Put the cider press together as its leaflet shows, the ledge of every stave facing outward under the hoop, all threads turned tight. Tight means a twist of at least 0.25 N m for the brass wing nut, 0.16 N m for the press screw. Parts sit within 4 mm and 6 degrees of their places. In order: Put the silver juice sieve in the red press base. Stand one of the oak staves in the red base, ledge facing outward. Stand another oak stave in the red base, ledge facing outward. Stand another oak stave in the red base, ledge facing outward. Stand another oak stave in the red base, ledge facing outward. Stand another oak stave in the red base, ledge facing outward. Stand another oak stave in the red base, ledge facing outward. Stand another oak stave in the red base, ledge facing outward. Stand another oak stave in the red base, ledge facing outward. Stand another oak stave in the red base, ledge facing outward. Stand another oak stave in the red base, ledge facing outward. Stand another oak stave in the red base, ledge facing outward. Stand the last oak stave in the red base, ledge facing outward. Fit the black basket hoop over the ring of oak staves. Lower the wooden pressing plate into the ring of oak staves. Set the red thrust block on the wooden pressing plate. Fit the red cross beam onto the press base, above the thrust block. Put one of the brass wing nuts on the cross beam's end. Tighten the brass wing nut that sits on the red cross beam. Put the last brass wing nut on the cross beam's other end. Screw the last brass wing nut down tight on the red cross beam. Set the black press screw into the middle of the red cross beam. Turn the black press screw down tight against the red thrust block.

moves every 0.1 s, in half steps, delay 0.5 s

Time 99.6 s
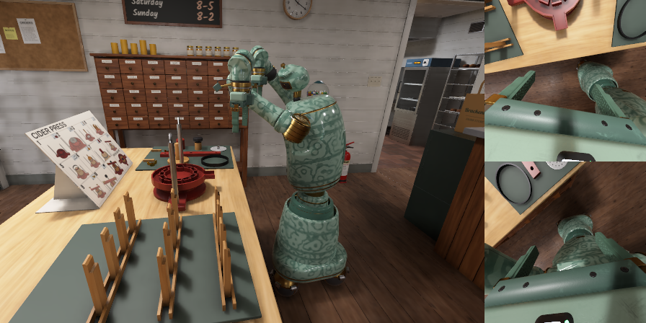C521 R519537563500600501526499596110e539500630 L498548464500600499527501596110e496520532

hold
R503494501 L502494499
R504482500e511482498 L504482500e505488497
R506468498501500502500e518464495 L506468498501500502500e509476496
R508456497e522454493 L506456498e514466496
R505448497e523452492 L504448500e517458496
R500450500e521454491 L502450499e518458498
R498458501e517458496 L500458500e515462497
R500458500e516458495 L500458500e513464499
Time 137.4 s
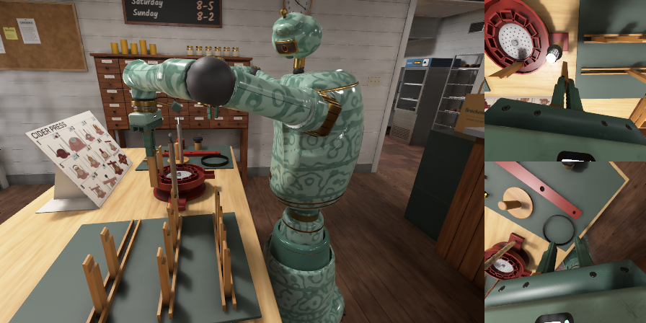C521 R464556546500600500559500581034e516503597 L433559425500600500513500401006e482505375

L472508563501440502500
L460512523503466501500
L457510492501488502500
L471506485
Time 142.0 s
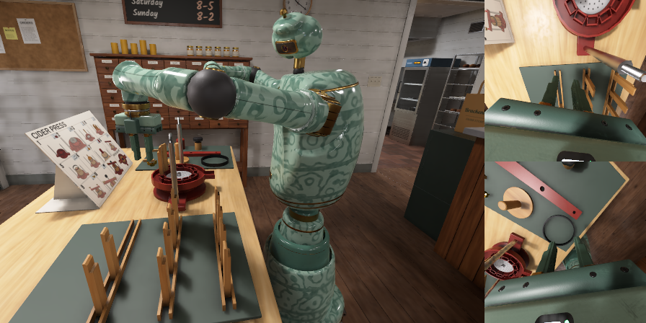C521 R464556546500600500559500581034e516504597 L429561405500600501600500493026e489510362

L507508377498482501500
L507514381500484500500
L505530416500488500500
L502544456
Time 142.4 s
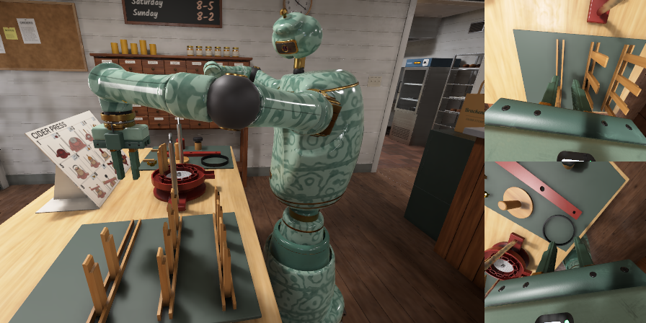C521 R464556546500600500559500581034e516504597 L431563377500600501600500506026e499512350

L501532483497498499500
hold
hold
hold
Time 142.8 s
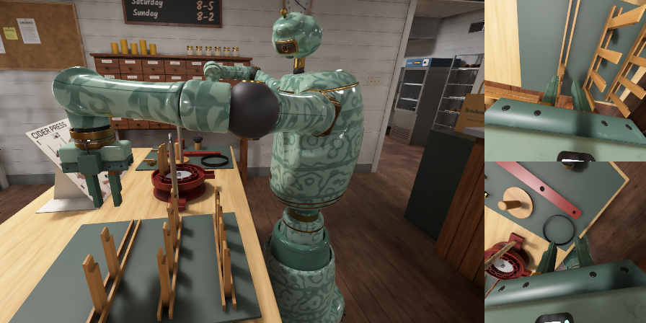C521 R464556546500600500559500581034e516504597 L432567353500600502598500518026e504515345

hold
hold
hold
hold
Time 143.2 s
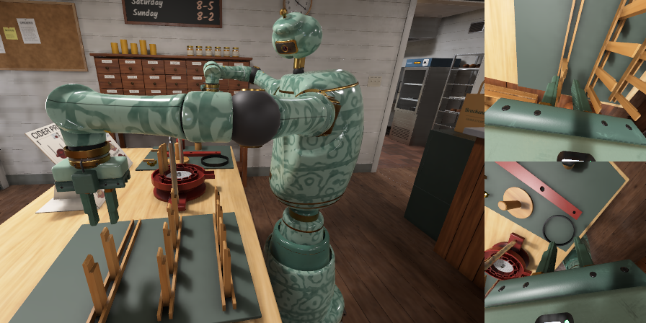C521 R464556546500600500559500581034e516504597 L432571350500600500598500519026e504516345

hold
L496516500
L490536499
L493544500
L498538501
L503522501
hold
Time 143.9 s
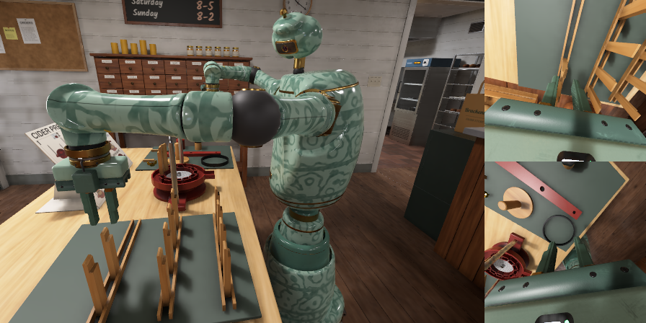C521 R464556546500600500559500581034e516503597 L431572350500600500598500519026e504517345

L500500500
L500500500501500502474
hold
L502498499
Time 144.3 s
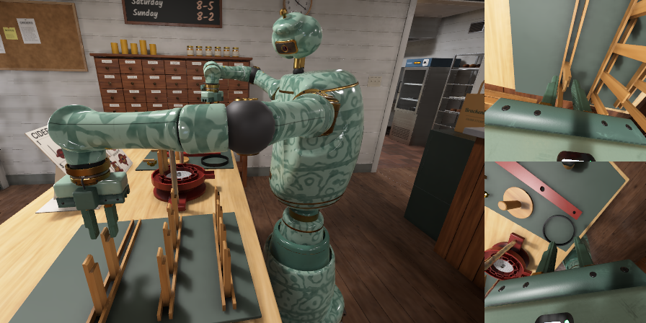C521 R464556546500600500559500581034e516504597 L431580350500600500598500519026e503520346

hold
hold
hold
L500466500
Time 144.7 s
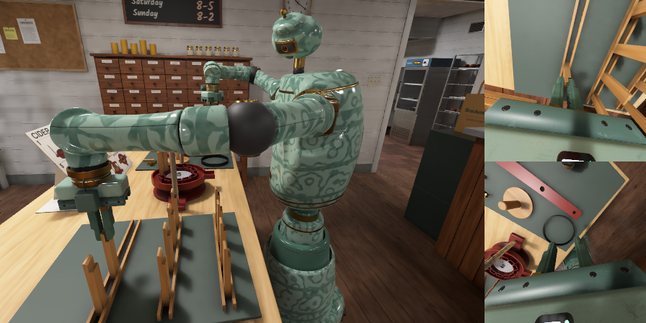C521 R464556546500600500559500581034e516504597 L430580350499600501598500519006e503521346

L500434504500504500500
L503422524500528500500
L503426546499554498500e495456510
L502440565499576498500e493458514
L502456582500590500500
L503476590500596500500
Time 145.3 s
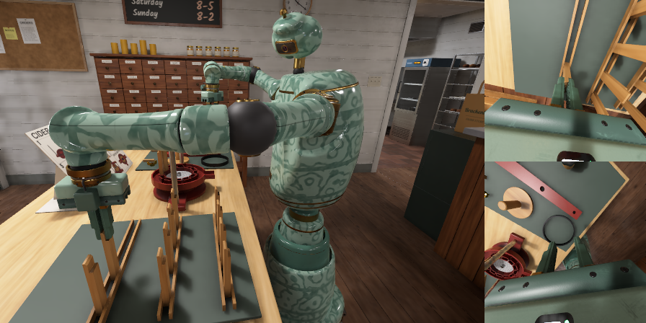C521 R464556546500600500559500581034e516504597 L430575350499600501598501518006e503518346

L504490595500598500500
L505498597502598499500
L505498597502596499500
L505498597501596502500
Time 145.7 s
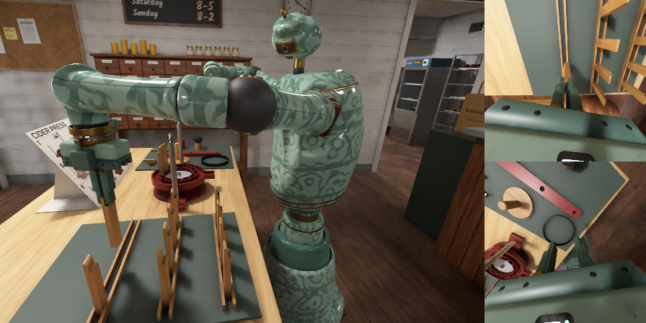C521 R464556546500600500559500581034e516503597 L431561362500600500596500473006e502509348

L503498598501596502500
L503500598502596499500
L504500595500596500500
L505498597501598502500
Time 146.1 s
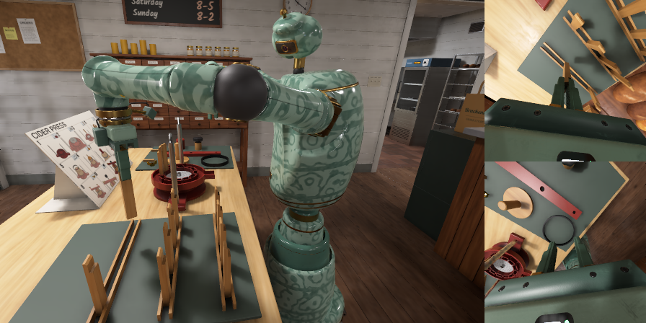C521 R464556546500600500559500581034e516504597 L432559383500600500552500414006e497507353

L505498597503598501500
L507498596502596499500
L508500594500596500500
L513500594500596500500
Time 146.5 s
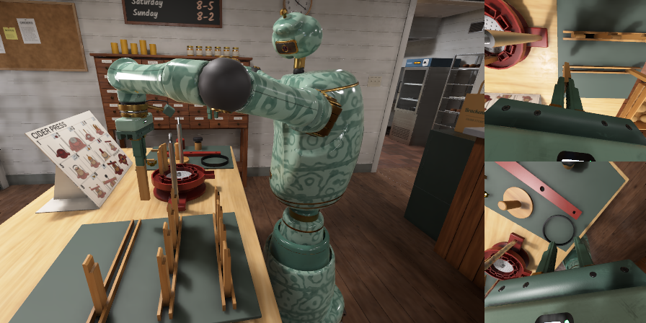C521 R464556546500600500559500581034e516504597 L432559404500600500480500402006e490504362

L517498596500596500500
L518498595501596502500
L520498594503598501500
L520498594502596499500
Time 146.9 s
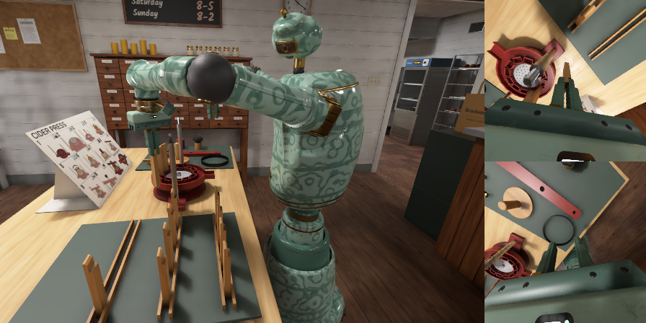C521 R464556546500600500559500581034e516504597 L434559426500600500419500442006e483502375

L516500592500594500500
L498504578500580500500
L477508560500560500500
L461510535501532502500
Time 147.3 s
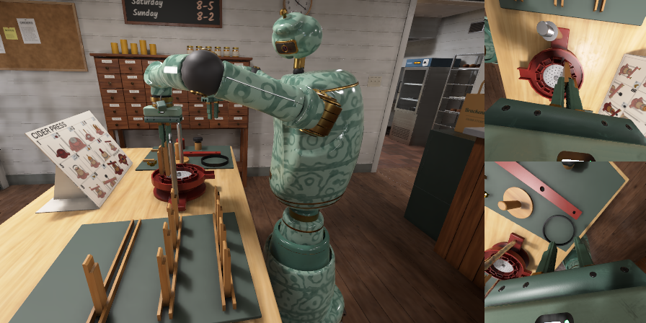C521 R464556546500600500559500581034e516504597 L437559447499600500401499513006e478500389

L455510512501510502500
L472506501
hold
L499498498
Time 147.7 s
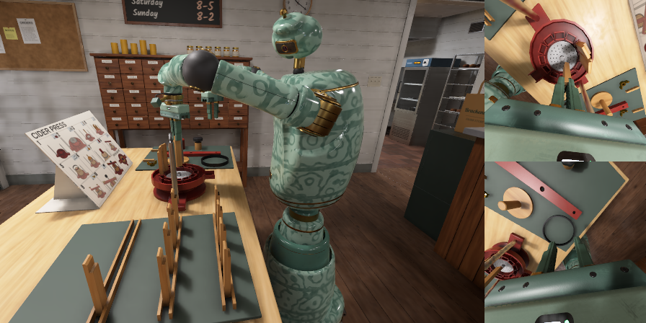C521 R464556546500600500559500581034e516504597 L439560466500600500429500570006e475500406

hold
L499498498500500500500
L499502498
L498506497
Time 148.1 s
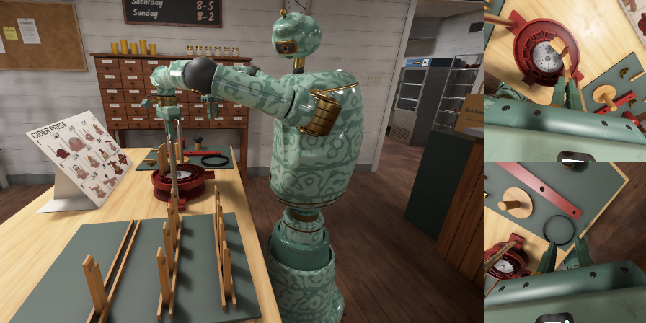C521 R464556546500600500559500581034e516504597 L432562469500600500436500577006e475502411

L499510498
L500510500
L500510500
L502510499
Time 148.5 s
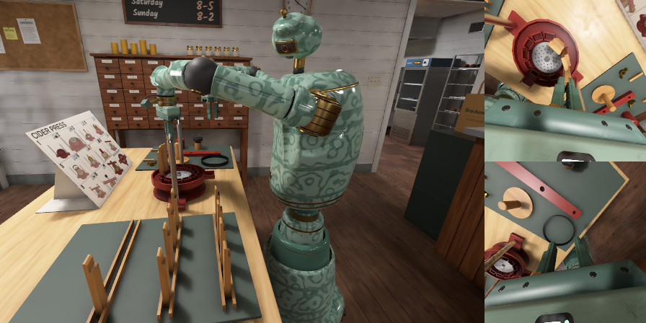C521 R464556546500600500559500581034e516504597 L431562469500600500436500577006e475502411

L502512499
L500510500
L500508500
L503508501
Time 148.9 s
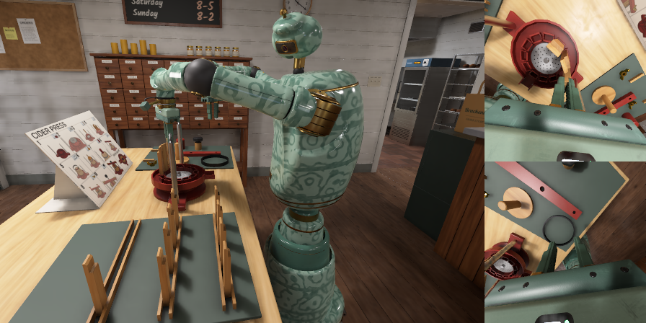C521 R464556546500600500559500581034e516504597 L431564469500600500436500577006e474504411

hold
hold
hold
hold
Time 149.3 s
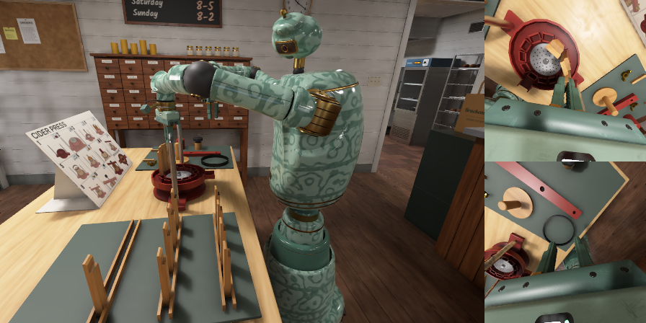C521 R464556546500600500559500581034e516504597 L431566469500600500436500577006e474505411

hold
hold
hold
L502498499500500500516
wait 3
L502482499
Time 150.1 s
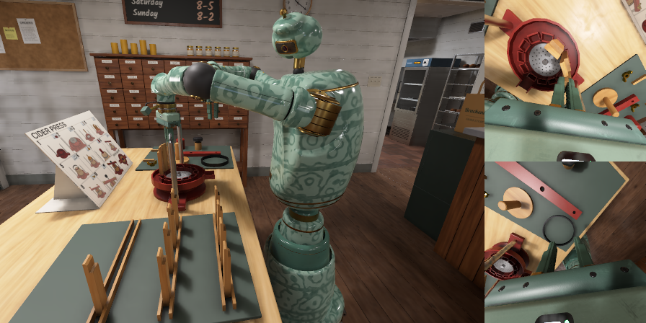C521 R464556546500600500559500581034e516504597 L431567469499600500436500577006e474505410

L501452497
L502442473500494500500
L503458431500484500500
L502480396502478499500
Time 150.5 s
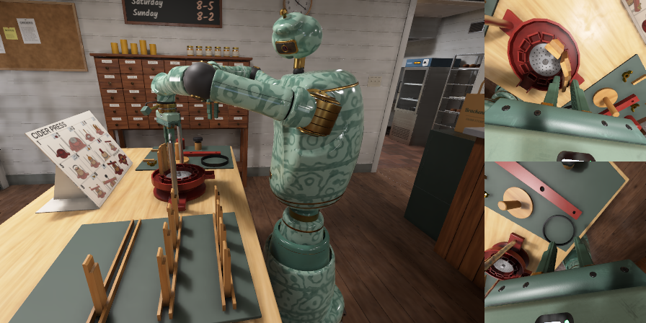C521 R464556546500600500559500581034e516504597 L431567469499600500436500577022e474505410

L502496380502474499500
L502502377499472498500
L502504377499472498500
L504506376499472498500
